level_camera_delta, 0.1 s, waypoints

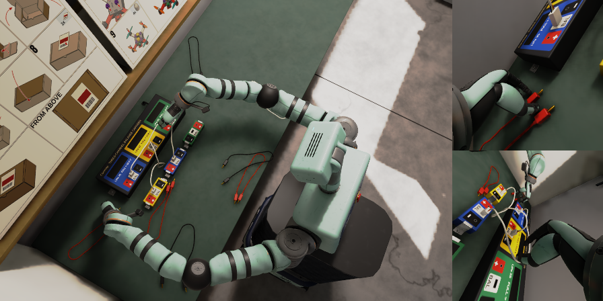R -129 1214 586, -32 95 6, -66 -17 -73, 10, tips 13 23 104, 13 56 106, 6 36 62. L -304 1321 273, 0 100 0, 70 0 -71, 13, tips 12 -21 105, 13 -57 105, 6 -36 62. Base. Camera 1333, 7 93 37, 100 -8 0

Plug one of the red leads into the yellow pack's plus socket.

R500500500501500499501t499500500i500500500m500500500 L500501500500500501492t500494500i500506500m500500499 B500500500
